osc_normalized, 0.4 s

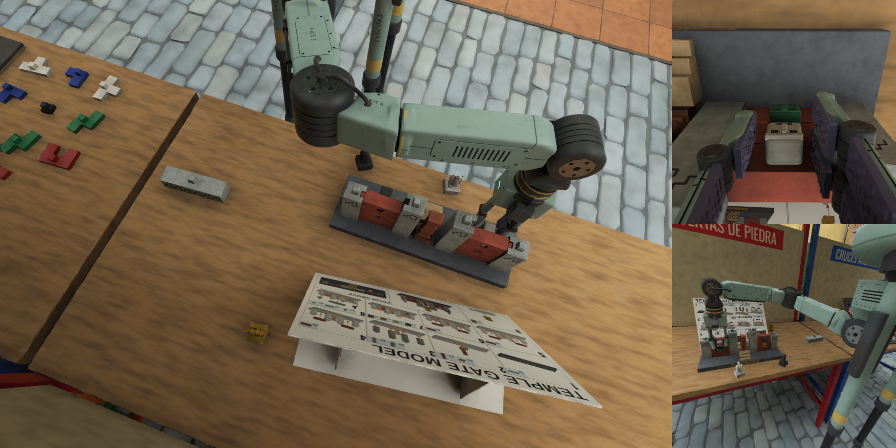R 525 508 111, 7 0 -100, 0 100 0, 37. Base. Camera 891 274 761, -36 -8 -93, -34 94 5

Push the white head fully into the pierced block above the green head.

[-0.013, 0.000, 0.038, 0.000, 0.000, 0.000, 0.39, 0.000, 0.000, 0.000]
